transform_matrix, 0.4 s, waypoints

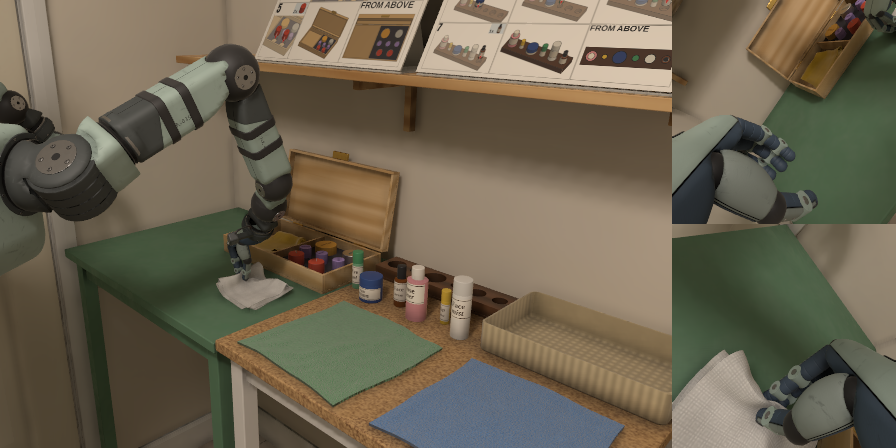R 450 -316 823, 1 0 -100, 61 79 0, 1, tips 12 24 104, 18 37 104, 4 39 105, -11 39 102. L 472 60 1000, 9 -7 -99, -75 66 -11, 31, tips 13 -17 104, 17 -61 105, 3 -61 105, -11 -61 102. Base. Camera -688 -769 1339, 93 20 -32, 21 -98 1
right matrix: -0.792 0.610 0.007 0.450 0.610 0.792 -0.002 -0.316 -0.006 0.003 -1.000 0.823; gripper: 0.001; thumb: 0.012 0.024 0.104; index: 0.018 0.037 0.104; middle: 0.004 0.039 0.105; ring: -0.011 0.039 0.102
left matrix: -0.661 -0.746 0.085 0.472 -0.751 0.657 -0.071 0.060 -0.003 -0.111 -0.994 1.000; gripper: 0.031; thumb: 0.013 -0.017 0.104; index: 0.017 -0.061 0.105; middle: 0.003 -0.061 0.105; ring: -0.011 -0.061 0.102
base: 0.000 0.000 0.000

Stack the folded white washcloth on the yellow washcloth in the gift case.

right matrix: -0.651 0.759 0.008 0.442 0.759 0.651 -0.002 -0.332 -0.006 0.005 -1.000 0.907; gripper: 0.000; thumb: 0.014 0.039 0.099; index: 0.016 0.030 0.100; middle: 0.004 0.035 0.103
left matrix: -0.660 -0.746 0.087 0.470 -0.751 0.656 -0.072 0.060 -0.003 -0.113 -0.994 1.001; thumb: 0.012 -0.017 0.104; index: 0.017 -0.062 0.105; middle: 0.003 -0.060 0.106; ring: -0.010 -0.061 0.102
